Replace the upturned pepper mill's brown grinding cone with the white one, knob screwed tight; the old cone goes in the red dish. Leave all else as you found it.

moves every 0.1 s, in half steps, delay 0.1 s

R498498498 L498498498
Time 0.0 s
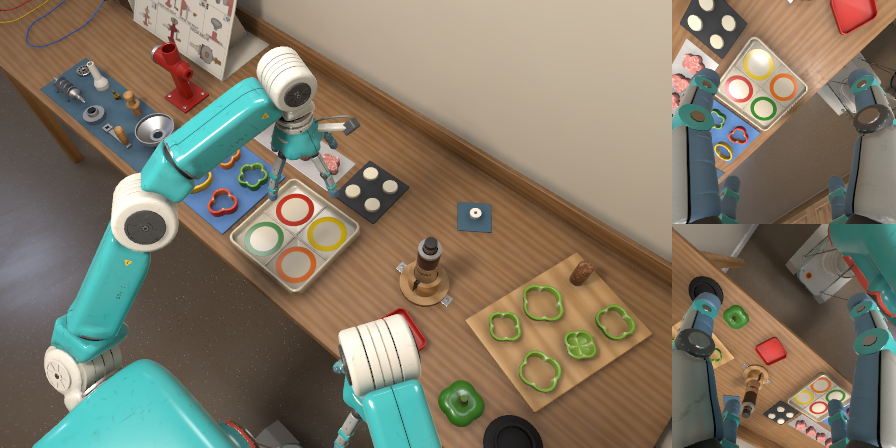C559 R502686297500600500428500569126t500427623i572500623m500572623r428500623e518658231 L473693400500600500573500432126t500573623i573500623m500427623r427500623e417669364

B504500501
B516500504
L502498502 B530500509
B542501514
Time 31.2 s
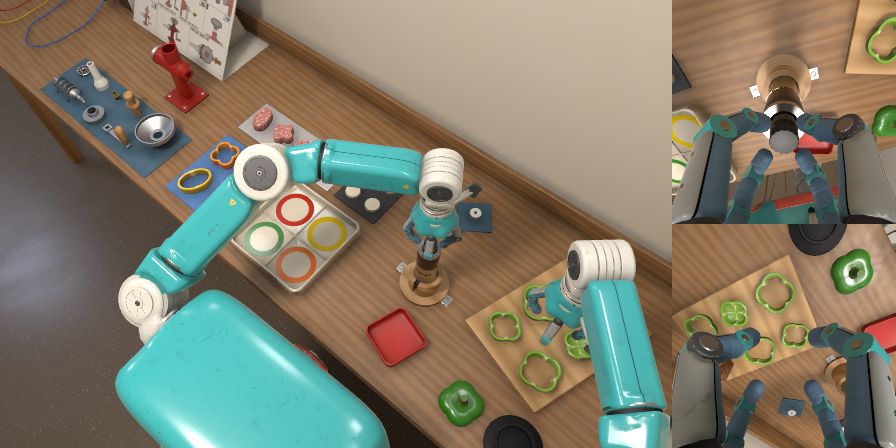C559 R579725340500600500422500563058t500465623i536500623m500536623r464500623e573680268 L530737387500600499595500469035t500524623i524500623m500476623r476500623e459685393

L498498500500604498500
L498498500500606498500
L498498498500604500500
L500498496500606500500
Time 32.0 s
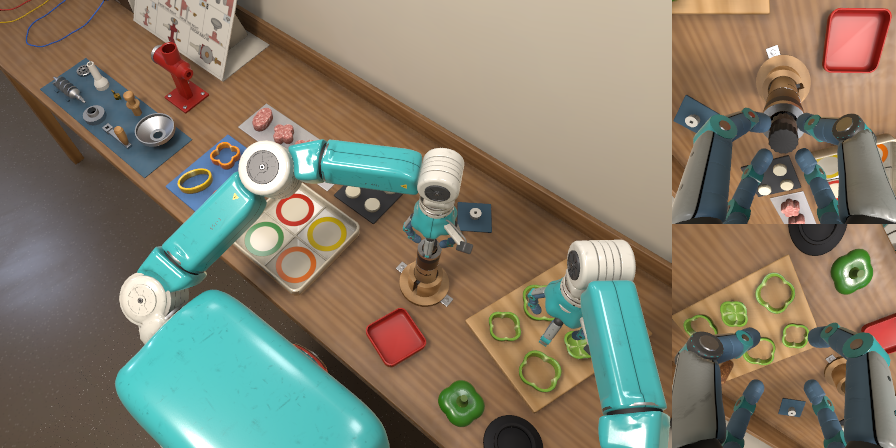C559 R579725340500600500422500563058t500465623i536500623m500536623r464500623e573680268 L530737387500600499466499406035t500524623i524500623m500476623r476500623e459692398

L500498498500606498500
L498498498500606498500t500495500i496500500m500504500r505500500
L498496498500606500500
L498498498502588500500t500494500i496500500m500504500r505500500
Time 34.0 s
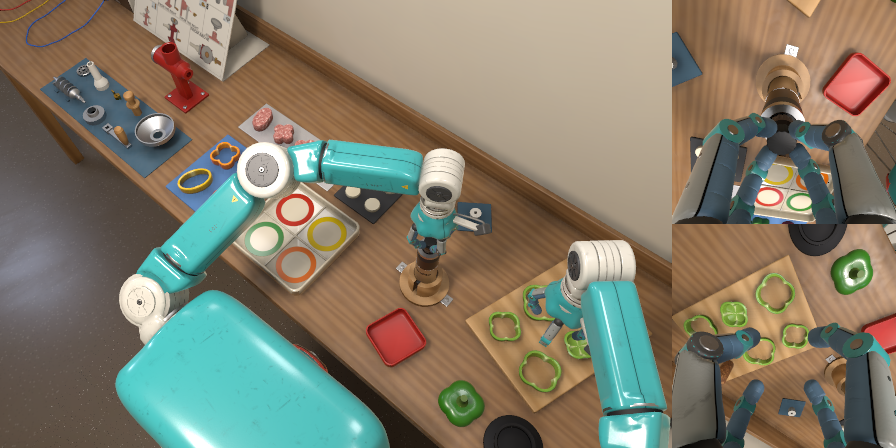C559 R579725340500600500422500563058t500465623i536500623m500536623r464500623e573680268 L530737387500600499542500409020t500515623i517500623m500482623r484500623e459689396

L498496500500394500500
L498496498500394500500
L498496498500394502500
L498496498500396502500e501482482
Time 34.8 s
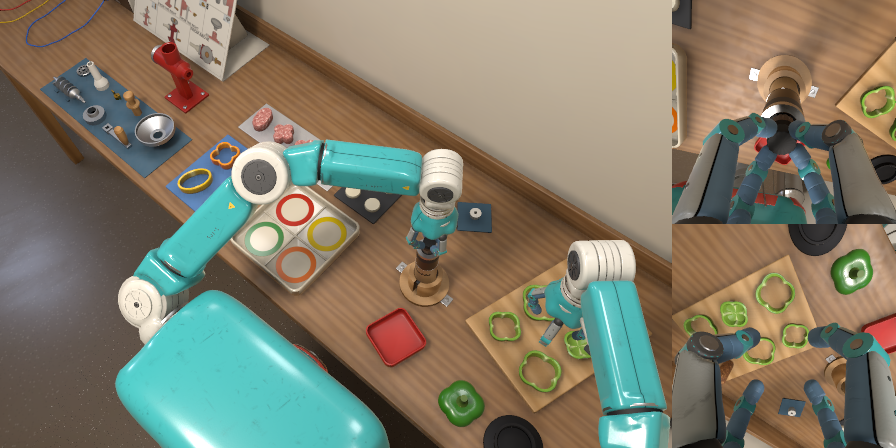C559 R579725340500600500422500563058t500465623i536500623m500536623r464500623e573680268 L530737387500600500590500544020t500515623i517500623m500482623r484500623e458683391

L500496498500394500500
L498496498500394502500
L498496498500394500500e502484476
L500496498500394500500
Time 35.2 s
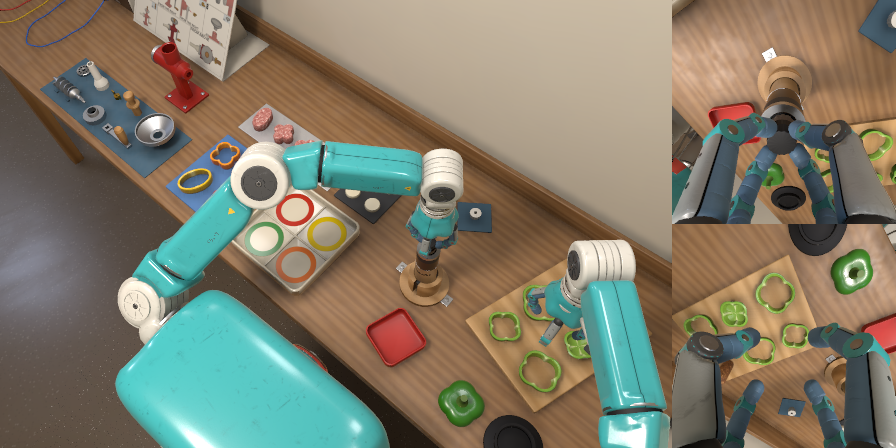C559 R579725340500600500422500563058t500465623i536500623m500536623r464500623e573680268 L530737387500600500530500595020t500515623i517500623m500482623r484500623e458680388

L498496496500396500500
L498496498500396500500
L498498498500394502500
L500498498500394500500
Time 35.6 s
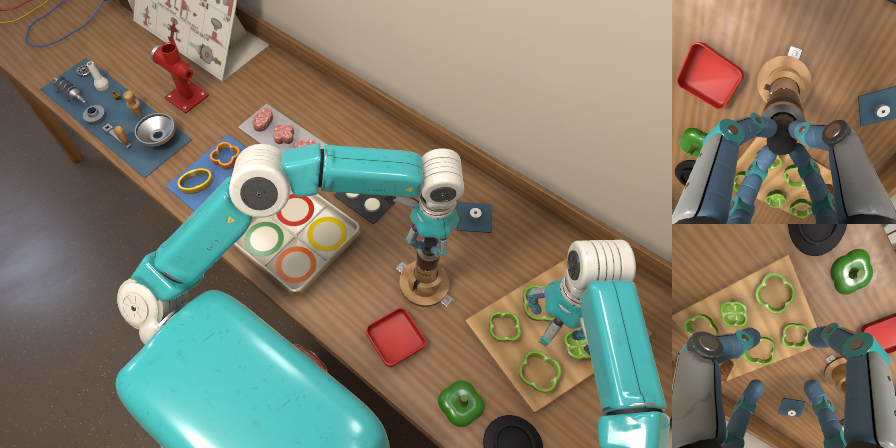C559 R579725340500600500422500563058t500465623i536500623m500536623r464500623e573680268 L530737387500600500453500588020t500515623i517500623m500482623r484500623e458677383

L500496498500412500500
L498492498500454500500
L498488498500486500500
L498484498
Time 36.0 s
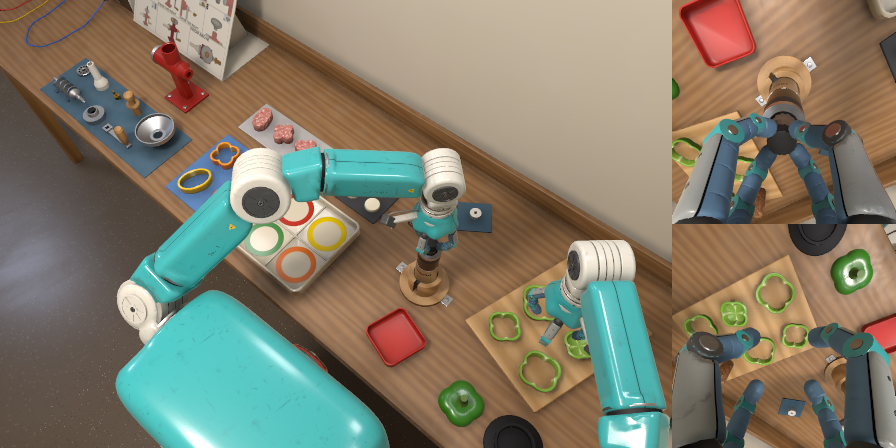C559 R579725340500600500422500563058t500465623i536500623m500536623r464500623e573680268 L530736387500600500416500554020t500515623i517500623m500482623r484500623e459676379

L498482498
L500482498
L500486500
hold
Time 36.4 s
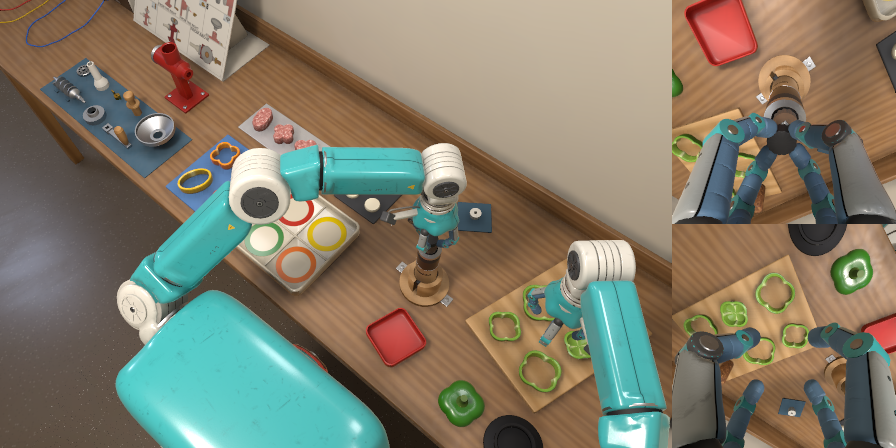C559 R579725340500600500422500563058t500465623i536500623m500536623r464500623e573680268 L530733387500600500415500553020t500515623i517500623m500482623r484500623e459675379

hold
R485498511 L496480498
R472498524 L490462503
R455498540 L470460520500502500500e472472504
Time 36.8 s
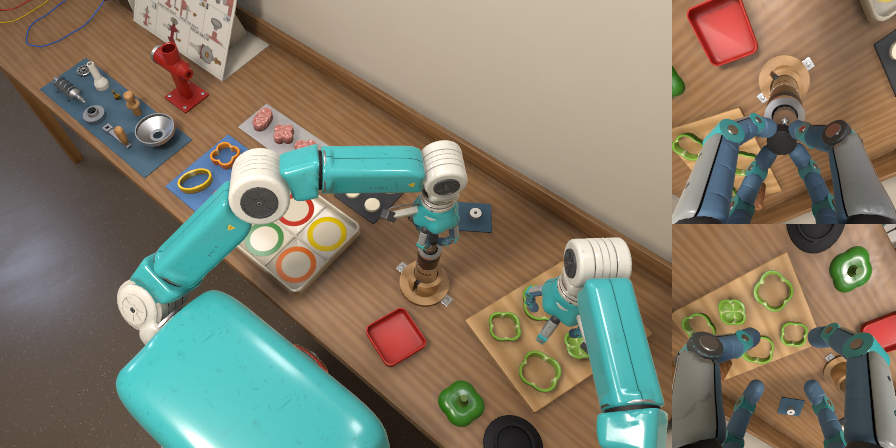C559 R577725342500600500422500563058t500465623i536500623m500536623r464500623e573680269 L530730387500600500416500554020t500515623i517500623m500482623r484500623e458675379

R444498553 L445470536
R435498563e477482560 L426480550500502500500i486499493m501516492r514499493
R429498568e471482566 L416492559500504500500e424466548
R427496568e469486571 L415496561500504500500e418474557
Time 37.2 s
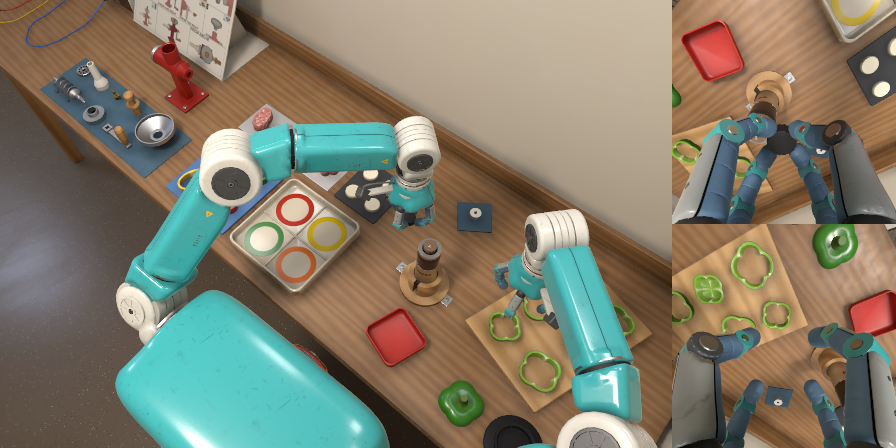C559 R564725354500600500422500563058t500465623i536500623m500536623r464500623e570677280 L517725396500600499416500555020t500515623i517500623m500482623r484500623e448667382

R427496568e467490571 L412496559500504500500e418482555
R427498568e464494573 L412496559502504502500e416492557
R427498568e459498571 L414496559502504502500t500491495i486499493m501516492r514499493e420498550
R427498570e453500572 L414496559500504500500i486499493m501516492r514499493e419500540
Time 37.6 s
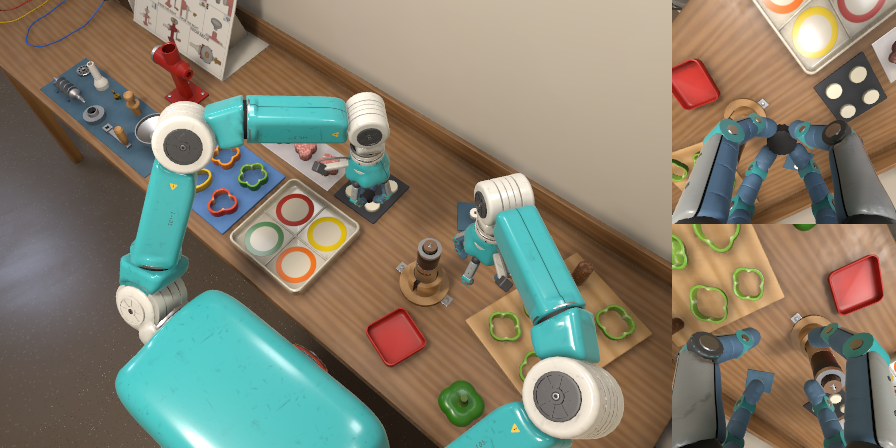C559 R548725369500600499422501563058t500465623i536500623m500536623r464500623e562674296 L498725409500600500418500558020t500515623i517500623m500482623r484500623e430663395

R429500568e449504570 L414494557500504500500i486499493m501516492r514499493e417510543
R436502559e453508562 L422494552i486499493m501516492r514499493e427516538
R448506548e462510549 L433496545500502502500i486499493m501516492r514499493e440514527
R466512531 L451496534i486499493m501516492r514499493e454514522
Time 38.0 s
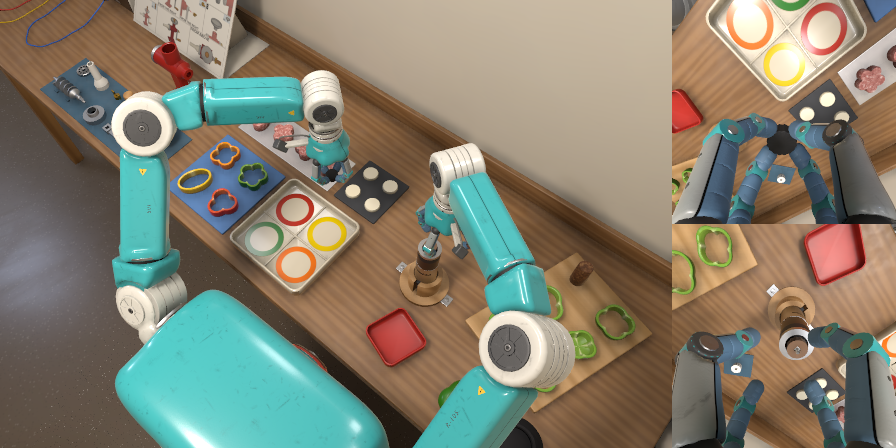C559 R534726383500600499422501563058t500465623i536500623m500536623r464500623e551675312 L480725421500600499420500560020t500515623i517500622m500482623r484500623e412665404

R481516516 L466496521502502500500i486499493m501516492r514499493e466516521
R492510507 L483496509i486499493m501516492r514499493
R498502500 Lt500491496i486499493m501516492r514499493
Li486499493m501516492r514499493
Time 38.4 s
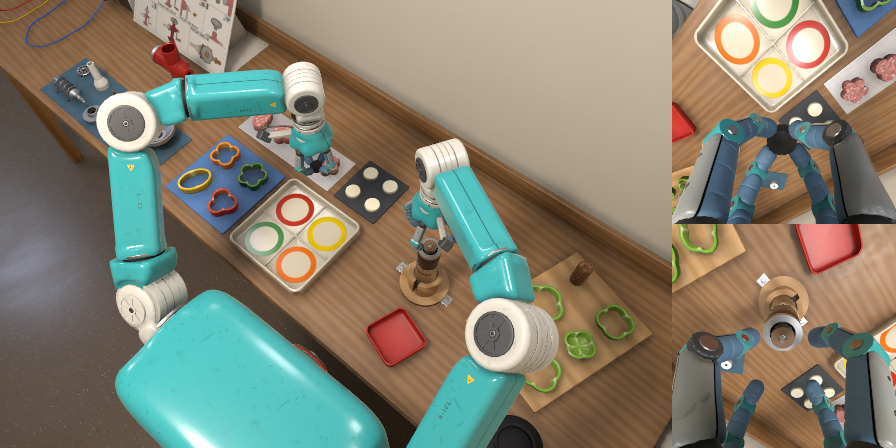C559 R530729387500600500422500563058t500465623i536500623m500536623r464500623e547677317 L474725425500600500421500561020t500515623i517500622m500482623r484500623e404668408

L500498498i486499493m502516492r514499493
R498500498t500505500i496500500m500496500r504500500 Li486499493m502516492r514499493
R500510496t500511500i489500500m500489500r511500500 Li486499493m502516492r514499493
R502522494t500504499i494500499m500494499r506500499 Li486499493m502516492r514499493
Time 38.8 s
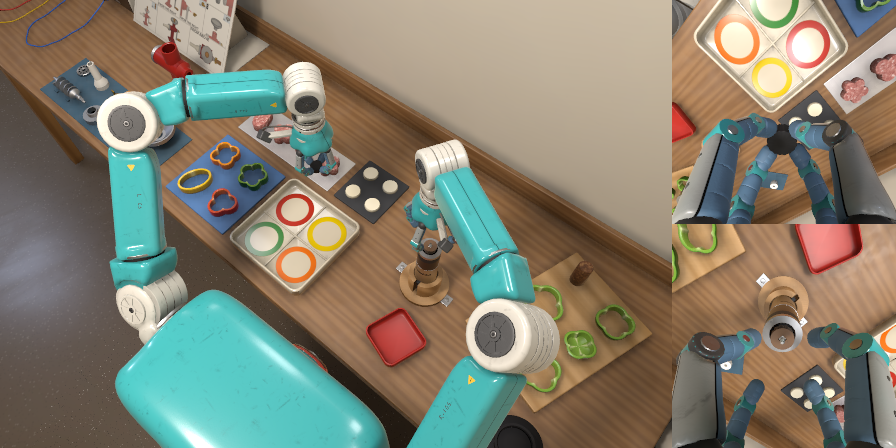C559 R530730387500600500422500563053t500467623i534500623m500534623r466500623e547677317 L474725425500600500420500561020t500515623i517500622m500482623r484500623e404668408

R502526494502500502500t500503500i498500500m500498500r502500500 Li486499493m502516492r514499493
R500526496t500502500i498500500m500498500r502500500 Li486499493m502516492r514499493
R500524496t500506499i494500499m500494499r506500499 Li486499493m502516492r513499493
R500520498t500503500i498500500m500498500r502500500 Li486499493m502516492r513499493
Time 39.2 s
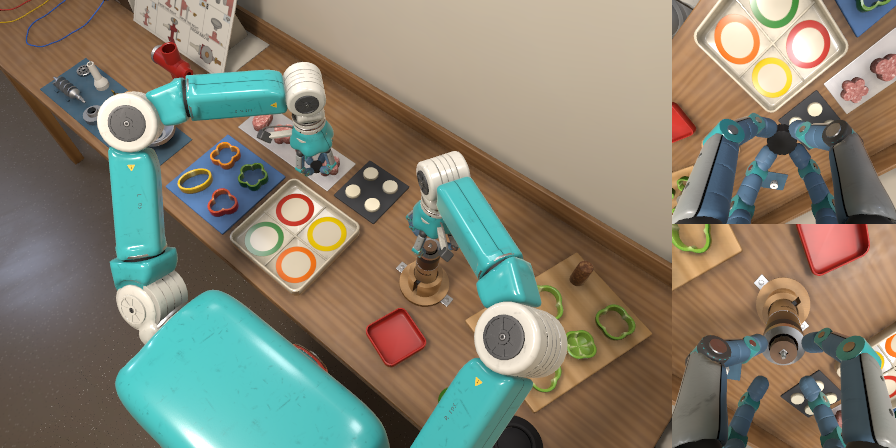C559 R530736386499600501422499563042t500473623i528500623m500528623r472500623e550679316 L474725425500600500420500561020t500515623i517500622m500482623r484500623e404668408

R500518498t500505500i496500500m500496500r504500500 Li486499493m502516492r513499493
R498516498i497500501m500497501r503500501 Li486499493m502516492r513499493
R498510498t500504500 Li486499493m502516492r513499493
Rt500505500i496500500m500496500r504500500 Li486499493m502516492r513499493
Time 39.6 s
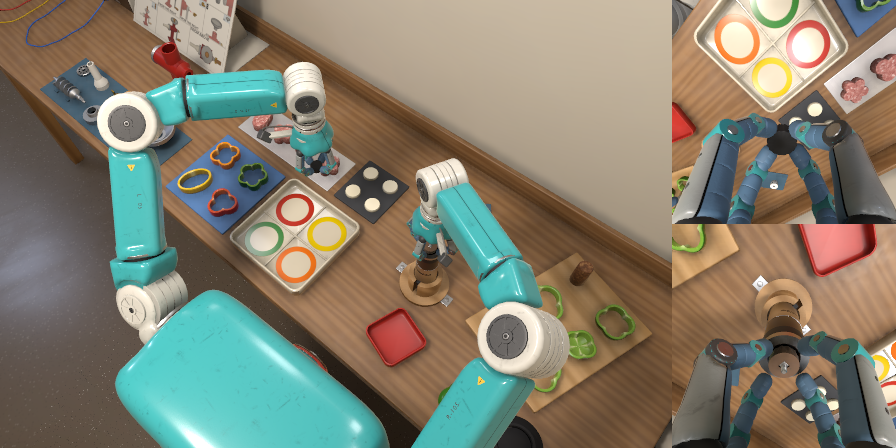C559 R531740386499600501422499563032t500478623i524500623m500524623r476500623e551680317 L474725425500600500420500561020t500515623i517500623m500482623r484500623e404668408

Ri495500500m500495500r505500500 Li486499493m502516492r513499493
Rt500505500i495500500m500495500r505500500 Li486499493m502516492r513499494
Rt500505500i495500500m500495500r505500500 Li486499493m502516492r513499494
Rt500499500i495500500m500495500r505500500 Li486499493m502516492r513499494
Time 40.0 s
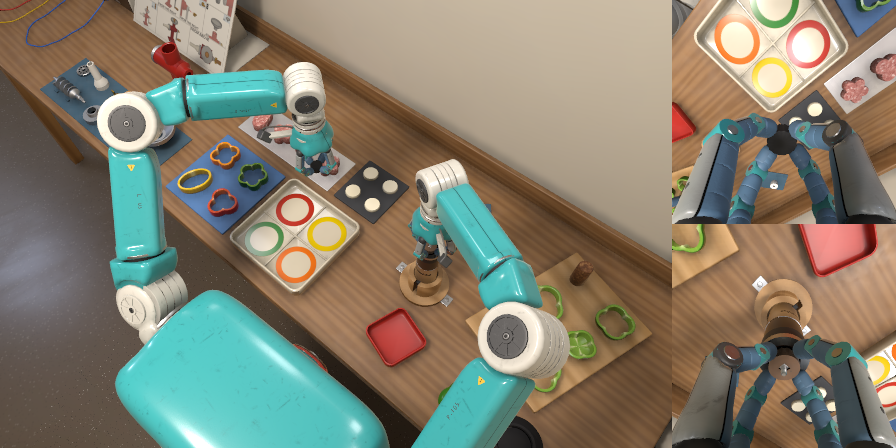C559 R531741386499600501422499563023t500483623i519500623m500520623r481500623e552681317 L474725425500600500420500561020t500515623i517500622m500482623r484500623e404668408

Ri495500500m500499500r501500500 Li486499493m502516492r513499494
R498490498t500504498i496500498m500495498r505500498e492492501 Li486499493m502516492r513499493
R498478498t500510497i490500495m500489495r510500495 Li486499493m502516492r513499493
R498468500t500513495i485500492m500484492r516500492 Li486499493m502516491r513499493
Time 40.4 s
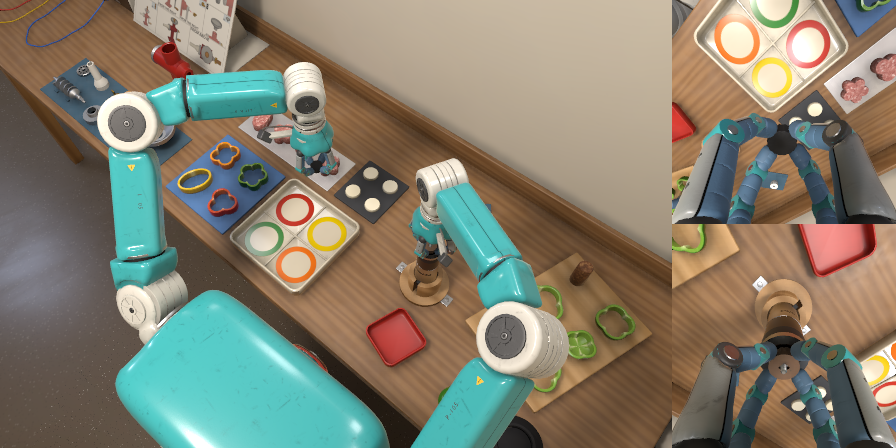C559 R531739386499600500422499563022t500483623i517500624m500519624r482500624e551680316 L474725425500600500420500561020t500515623i517500622m500482623r484500623e404668408

R500466500i485500492m500483492r516500492 Li486499493m502516492r513499494
R500462498 Li486499493m502515492r513499494
R498458498m500484492 Li486499493m502515492r513499494
R488462481 Li486499493m502515492r513499493
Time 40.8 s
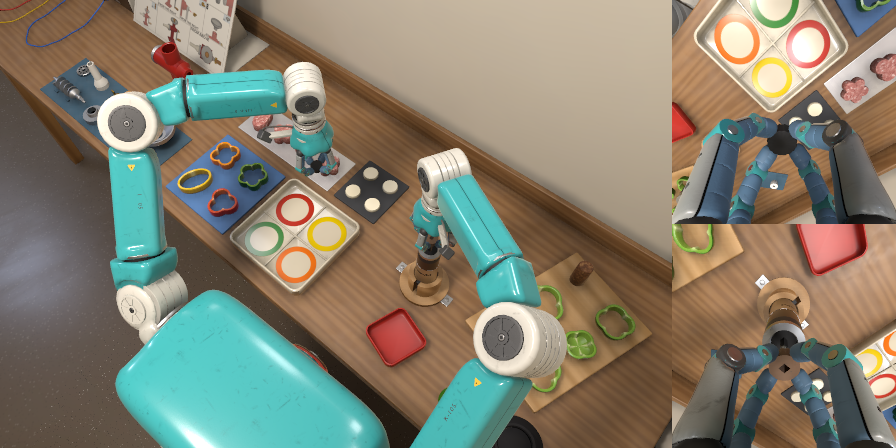C559 R531732386499600501422499563020t500484623i516500623m500518623r483500623e550678316 L474725425500600500420500561020t500515623i517500622m500482623r484500623e404668408

R472474452e501468464 Li486499493m502515492r513499493
R458486425e508462447 Li486499493m502515492r513499493
R449500410500500498500e513464441 Li486499493m502515492r513499494
R449520410e514474447 Li486499493m502515492r513499494
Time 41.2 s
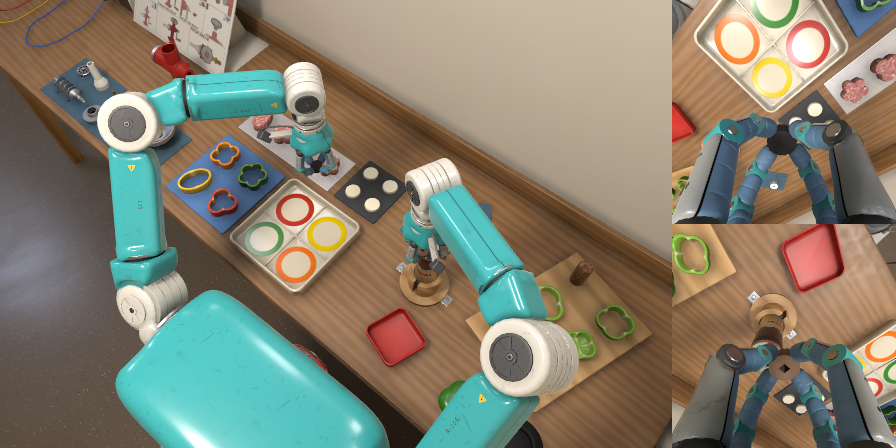C559 R524728374500600501422499563020t500484623i516500623m500518623r483500623e550672308 L474725425500600500420500561020t500515623i517500622m500482622r484500622e404668408

R453544417498500500500e513484459 Li486499493m502515493r513499494
R461568433e512496479 Li486499493m502515493r513499494
R472588450e510508499 Li486499493m502515493r513499494
R481600465e507518517 Li486499493m502515493r513499494
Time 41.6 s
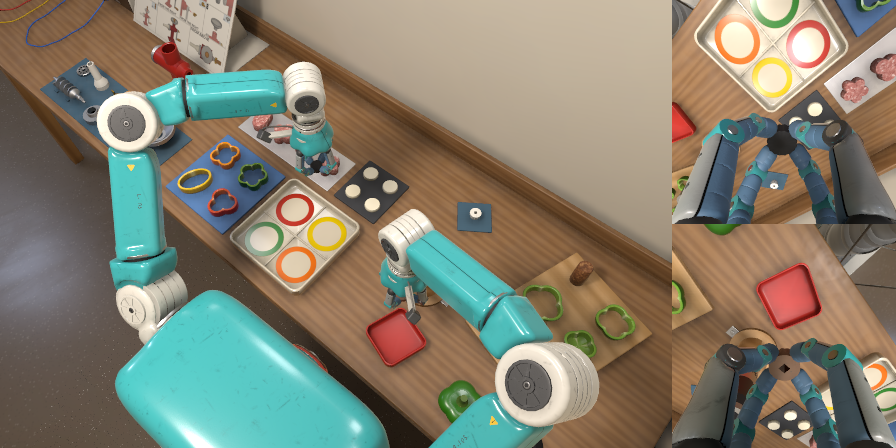C559 R515740358501600500423500563020t500484623i516500623m500518623r483500623e553668300 L474725425500600500420500561020t500515623i517500622m500482622r484500623e404668408

R488604479t500511494i486501493r515501492e505524534 Li486499493m502515493r513499494
R493600491e503528542 Li486499493m502516493r513499494
R496592494e499532542 Li486499493m502516493r513499494
R498576496500498500500i486501493r515501493e497528536 Li486499493m502516492r513499493
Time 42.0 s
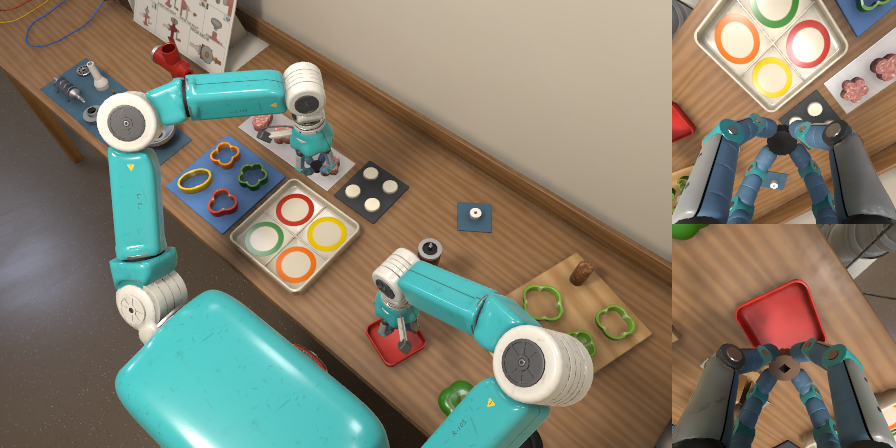C559 R513763354500600500423501563020t500485623i516500623m500518623r483500623e554673306 L474725425500600500420500561020t500515623i517500622m500482623r484500623e404667408

R500554498i486501493r515501493 Li486499493m502516492r513499494
R500528498i486501493r515501493 Li486499493m502516492r513499494
R500510498i486501493r515501493 Li486499493m502516492r513499494
Ri487501493r515501493 Li486499493m502516492r513499494
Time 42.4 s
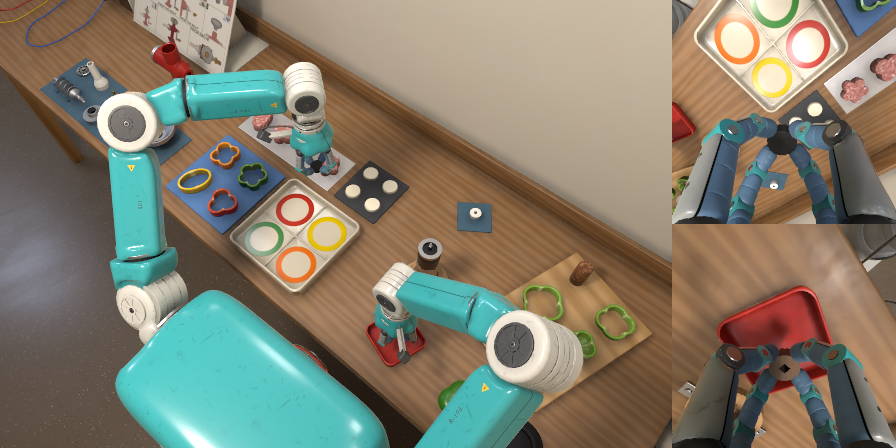C559 R513774354500600500422501563020t500484623i516500623m500518623r483500623e554678312 L474725425500600500420500561020t500515623i517500622m500482623r484500623e404668408

Ri487502493r515502493 Li486499493m502516492r513499494
R498496500i487502493r515502493 Li486499493m502516492r513499494
Rt500512494i487502493r515502492 Li486499493m502516492r513499494
Ri487502493r515502492 Li486499493m502516492r513499494
R500502498i487502494r515502493 Li486499493m502516492r513499494
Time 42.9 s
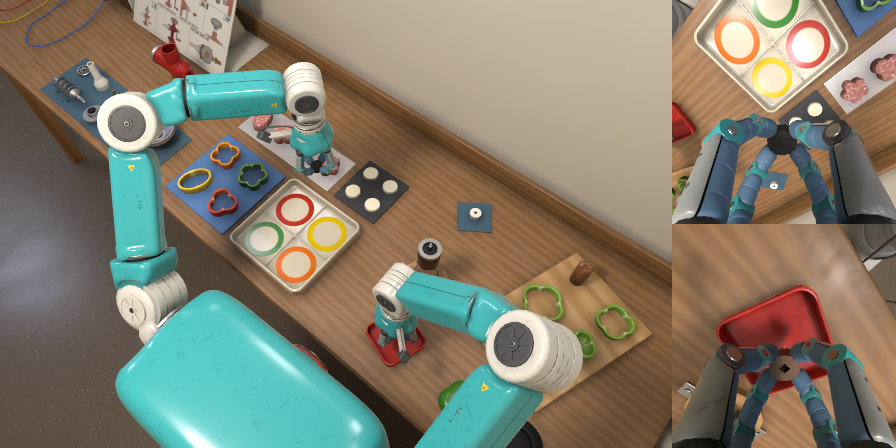C559 R513774354500600500422501563020t500485623i516500623m500518623r483500623e554678312 L474725425500600500420500561020t500515623i517500622m500482623r484500623e404668408

R500506498i487502494r515502493 Li486499493m502516492r513499494
R498508498i487502494r515502493 Li486499493m502516492r513499494
R498508498i487502494r515502493 Li486499493m502516492r513499494
R500508498i487502494r515502493 Li486499493m502516492r513499494
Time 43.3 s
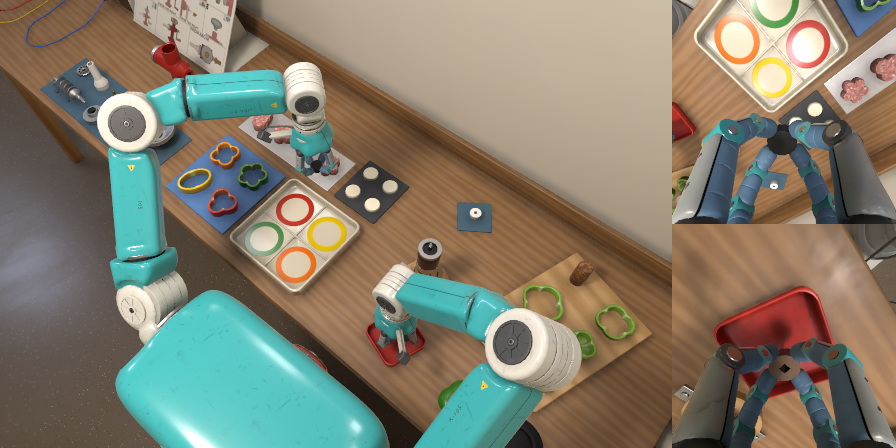C559 R513776354500600500422501563020t500485623i516500623m500518623r483500623e553679313 L474725425500600500420500561020t500515623i517500622m500482623r484500623e404668408

R500508500i487502494r515502493 Li486499493m502516492r513499494
R500508500i487502494r515502493 Li486499493m502516492r513499494
R500508498i487502494m501484492r515502493 Li486499493m502516492r513499494
R498508498i487503494m501484492r515503493 Li486499493m502516492r513499494
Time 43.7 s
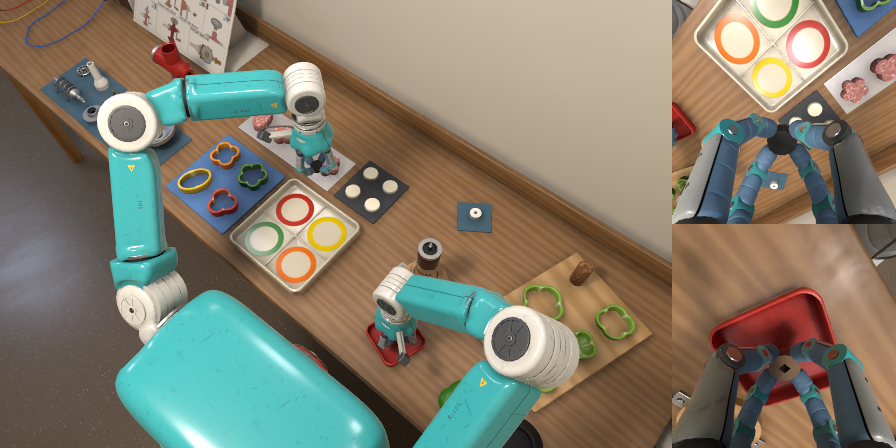C559 R513778354500600500422501563020t500485623i517500623m500518623r483500623e553680314 L474725425500600500420500561020t500515623i517500622m500482623r484500623e404668408

R498506498i487503494m501484492r514503493 Li486499493m502516492r513499494
R498506500i487503494m501484492r514503493 Li486499493m502516492r513499494
R498508498i487503494m501484492r514503493 Li486499493m502516492r513499494
R500508498i487503494m501484492r514503493 Li486499493m502516492r513499494
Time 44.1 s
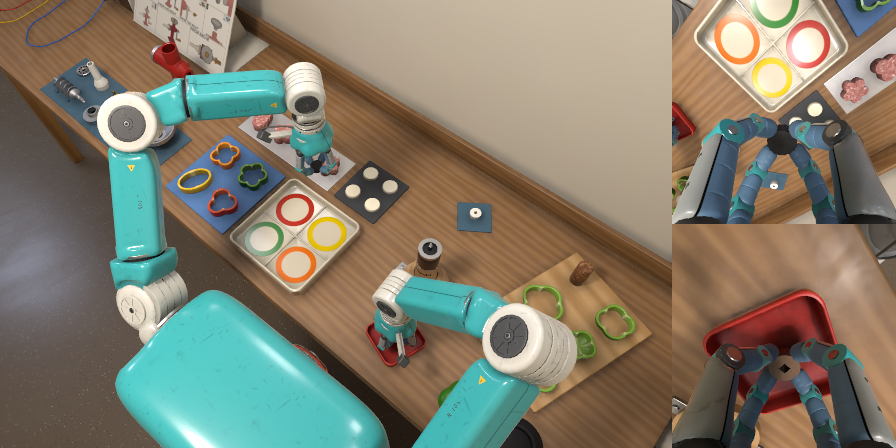C559 R513780354500600500422501563020t500485623i516500623m500518623r483500623e553681315 L474725425500600500420500561020t500515623i517500622m500482623r484500623e404668408

R500496498i487503494m501485492r514503493 Li486499493m502516492r513499494
Ri487503494m501485492r514503493 Li486499493m502516492r513499494
Ri487503494m501484492r514503493 Li486499493m502516492r513499494
Ri487503494m501484493r514503494 Li486499493m502516492r513499494
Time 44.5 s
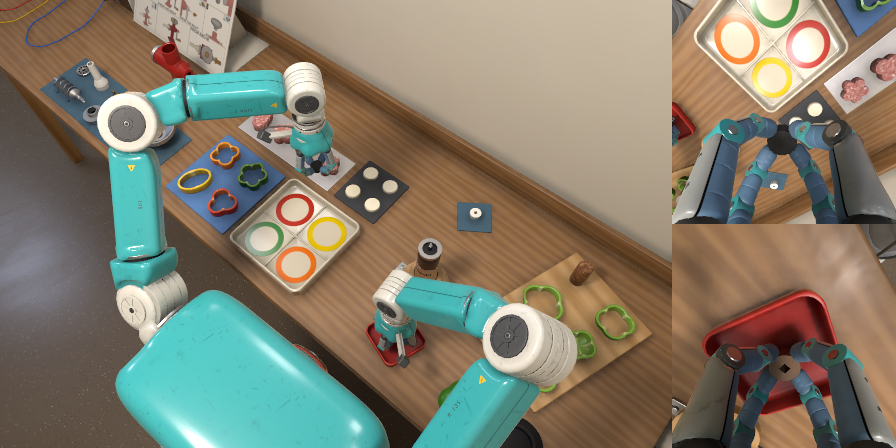C559 R513780354500600500422501563020t500485623i517500623m500518623r483500623e553681315 L474725425500600500420500561020t500515623i517500622m500482623r484500623e404668408

Ri487503494m501484493r514503494 Li486499493m502516492r513499494
Ri487503494m501484493r514503494 Li486499493m502516492r513499494
Rt500510495i489503495m501486493r512503494 Li486499493m502516492r513499494
Rt500504498i495501498m500494498r505501498 Li486499493m502516492r513499494
Rt500499500i501500500m500501500r499500500 Li486499493m502516492r513499494
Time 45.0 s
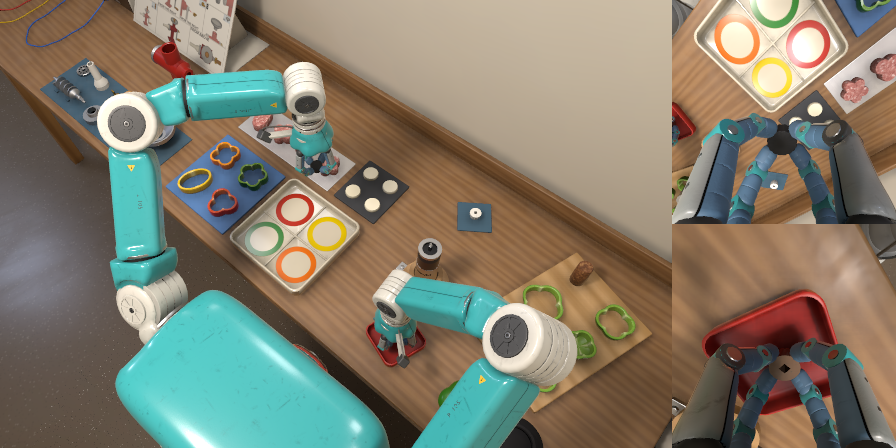C559 R513780354500600500422501563020t500484623i517500623m500518623r483500623e553681315 L474725425500600500420500561020t500515623i517500622m500482623r484500623e404668408

Rt500498500i502500500m500502500r498500500 Li486499493m502516492r513499494
Rt500497500i503500500m500503500r497500500 Li486499493m502516492r513499494
Rt500496500i504500500m500504500r496500500 Li486499493m502516492r513499494
Rt500497500i503500500r497500500 Li486499493m502516492r513499494
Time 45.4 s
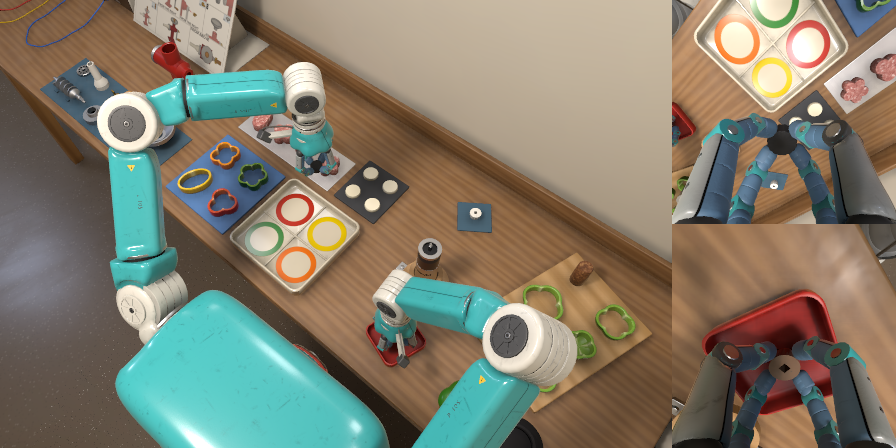C559 R513780354500600500422501563026t500481623i519500623m500521624r480500623e553681315 L474725425500600500420500561020t500515623i517500622m500482623r484500623e404668408

Rt500497500m500501500 Li486499493m502516492r513499494
Rt500498500i502500500m500501500 Li486499493m502516492r513499494
R500484500t500496500i504500500m500503500r497500500 Li486499493m502516492r513499494
R500464500t500496500 Li486499493m502516492r513499494
R500438498 Li486499493m502516492r513499494
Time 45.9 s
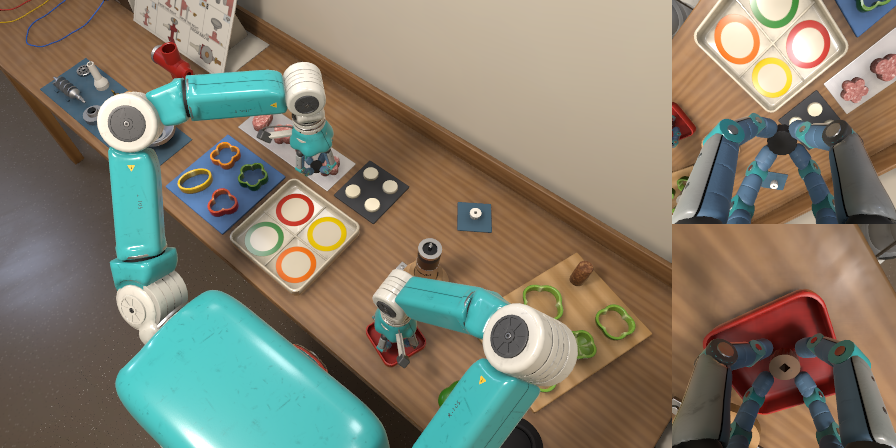C559 R513779354500600499422501563033t500477623i523500623m500524624r477500623e554681315 L474725425500600500420500561020t500515623i517500622m500482623r484500623e404668408

R502420498 Li486499493m502516492r513499494
R514408497i501500500e510466447 Li486499493m502516492r513499494
R528404494e513468439 Li486499493m502516492r513499494
R547410488e525478432 Li486499493m502516492r513499494
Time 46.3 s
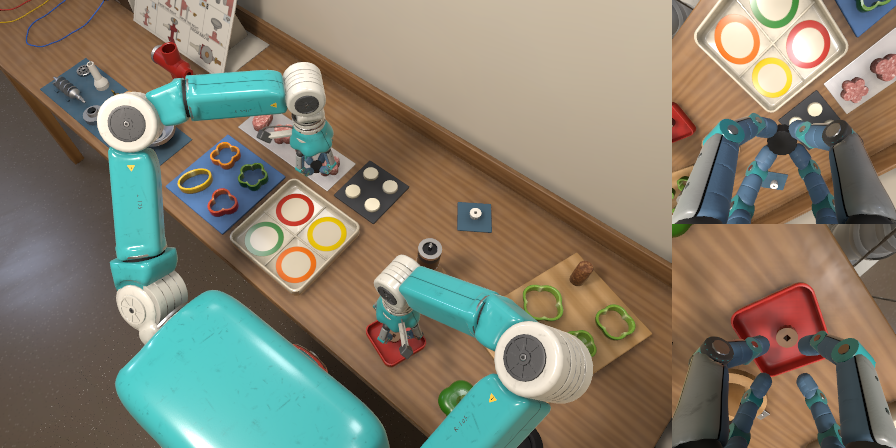C559 R515763354500600500422500563038t500474623i525500623m500526624r475500623e556675306 L474725425500600500420500561020t500515623i517500622m500482623r484500623e404668408

R565422483 Li486499493m502516492r513499494
R579436482 Li486499493m502516492r513499494
R589450479 Li486499493m502516492r513499494
R595456479e531510435 Li486499493m502516492r513499494
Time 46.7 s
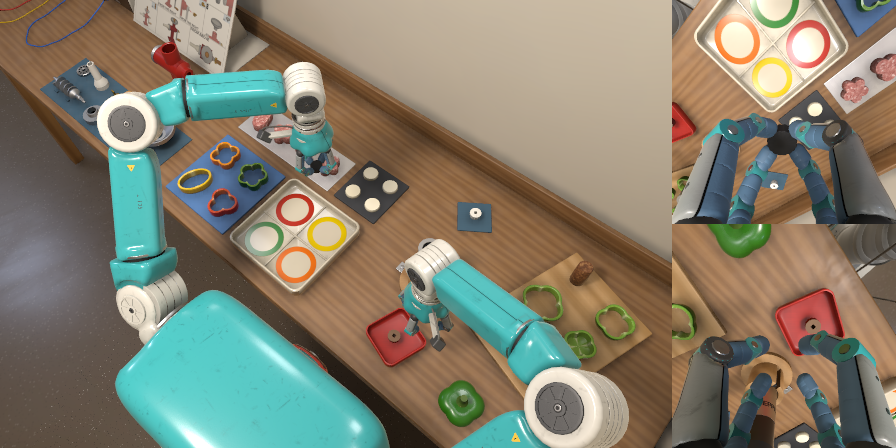C559 R528746351500600500422500563038t500474623i526500623m500526624r475500623e562672291 L474725425500600500420500561020t500515623i517500622m500482623r484500623e404668408

R595458479e524510442 Li486499493m502516492r513499494
R593458479500502498500e522512446 Li486499493m502516492r513499494
R594460477e520514452 Li486499493m502516492r513499494
R594460477e515514459 Li486499493m502516492r513499494
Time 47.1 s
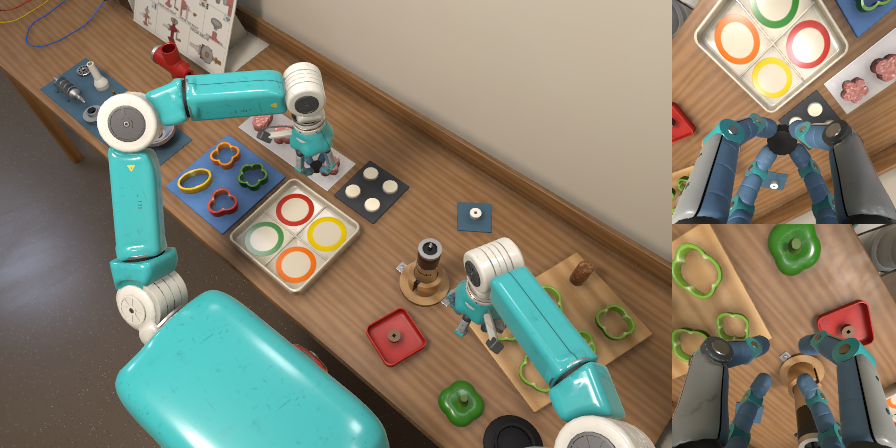C559 R549737346500600500422500563038t500474623i526500623m500526624r475500623e569675277 L474725425500600500420500561020t500515623i517500622m500482623r484500623e404668408

R593460479e511514467 Li486499493m502516492r513499494
R585462479e510512475 Li486499493m502516492r513499494
R575466482e509508483 Li486499493m502516492r513499494
R557474485e505506490 Li486499493m502516492r513499494
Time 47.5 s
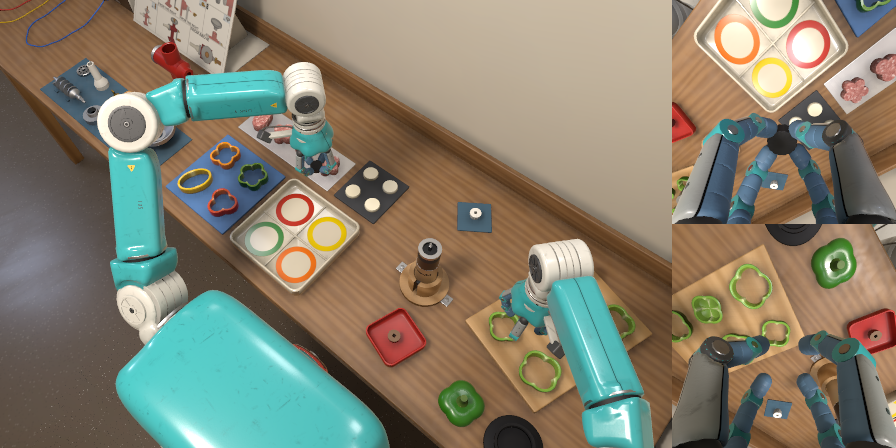C559 R569729342500600500422500563038t500474623i526500623m500526624r475500623e572678270 L474725425500600500420500561020t500515623i517500622m500482623r484500623e404668408

R539480491e502504496 Li486499493m502516492r513499494
R520488494 Li486499493m502516492r513499494
Li486499493m502516492r513499494
Li486499493m502516492r513499494
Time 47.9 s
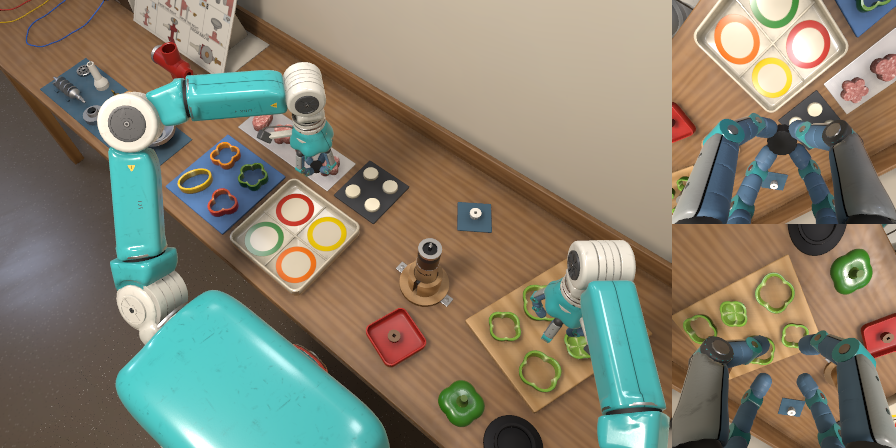C559 R579725340500600500422500563038t500474623i526500623m500526624r475500623e573679268 L474725425500600500420500561020t500515623i517500622m500482623r484500623e404668408

Li486499493m502516492r513499494
Li486499493m502516492r513499494
Li486499493m502516492r513499494 B500500506
Li486499493m502516492r513499494 B500500518
Li486499493m502516492r513499494 B500500534
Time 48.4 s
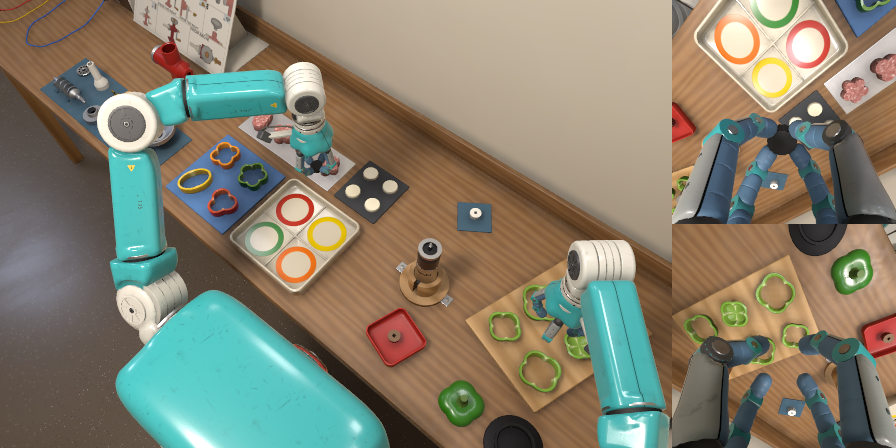C559 R579725340500600500422500563038t500474623i526500623m500526624r475500623e573679269 L474725425500600500420500560020t500515623i517500622m500482623r484500623e404668407

R498496500 L496496498i486499493m502516492r513499494 B500501548
R498498502 L496498500i486499493m502516492r513499494 B500503557
Li486499493m502516492r513499494 B500504565
Li486499493m502516492r513499494 B500506570
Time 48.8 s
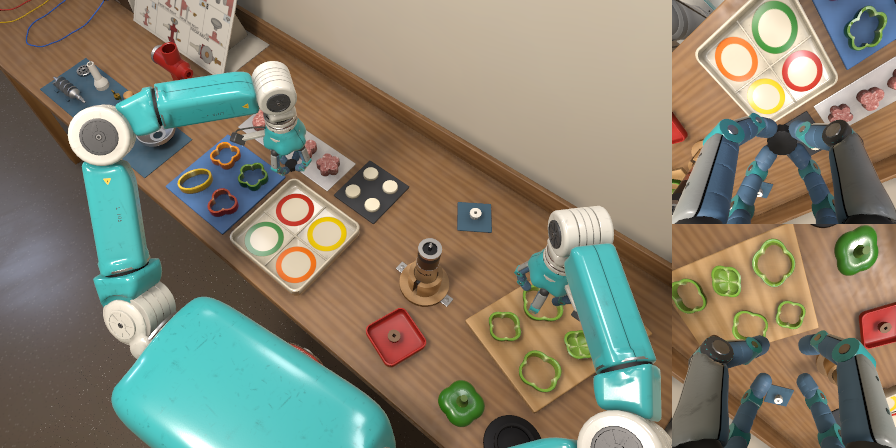C559 R574725356500600500415500552038t500474623i526500623m500526624r475500623e577679284 L458725427500600500413500550020t500515623i517500622m500482623r484500623e392668400

Li486499493m502516492r513499494 B500509570
R500498502 L498498500i486499493m502516492r513499494 B500511565
Li486499493m502516492r513499494 B501513559
Li486499493m502516492r513499494 B501515550
